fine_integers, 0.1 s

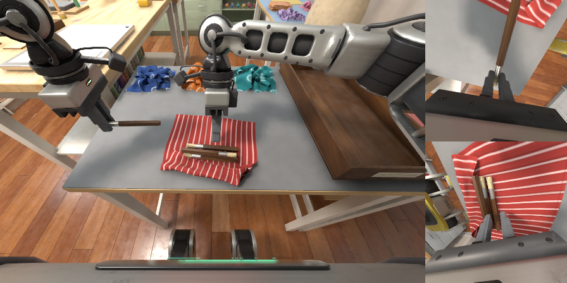R 367 -9 45, -36 0 -93, 93 -3 -36, 20. L 367 251 85, 0 0 -100, -100 -7 0, 11. Base. Head 0 53. Camera 114 0 347, 61 0 -80, 0 -100 0
36741,-876,4494,-20483,-19911,3785,1987,36701,25109,8505,-22939,21412,37,1139,0,0,0,9,9205

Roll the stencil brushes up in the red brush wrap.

37266,-1125,5948,-20130,-20477,3526,2387,36702,25103,8511,-22940,21414,35,801,-1,3,1,5,9201
